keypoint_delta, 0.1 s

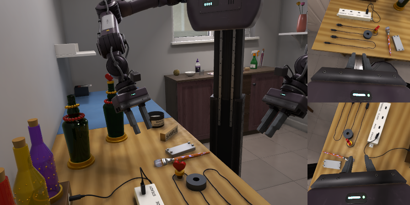R -49 267 662, 34 89 -31, -77 7 -63, 36. L 301 265 589, -61 77 -20, -31 0 95, 20. Base. Camera 429, -2 27 96, 100 6 0

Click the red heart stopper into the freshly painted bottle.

R528531483516494519537491499 L500500500 B500500500
